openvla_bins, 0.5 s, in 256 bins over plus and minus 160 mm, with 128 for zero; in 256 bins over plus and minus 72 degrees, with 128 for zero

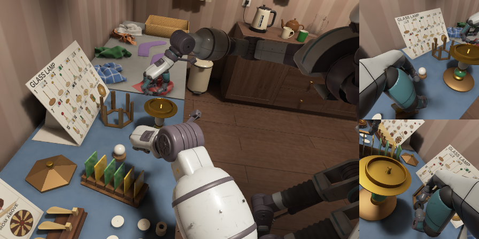R -114 -111 1052, -18 79 59, -84 19 -51, 10, tips 24 36 133, 26 77 136, 9 54 84. L -88 98 769, 3 48 88, 91 34 -22, 27, tips 22 -25 153, 22 -91 155, 9 -55 92. Base. Camera 1481, 14 -78 -61

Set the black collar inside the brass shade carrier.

135 124 79 129 119 121 15 128 128 128 128 128 128 128 128 128 128 128 128 128 128 128 59 128 128 128 128 128 128 128 128 128 128 128 128
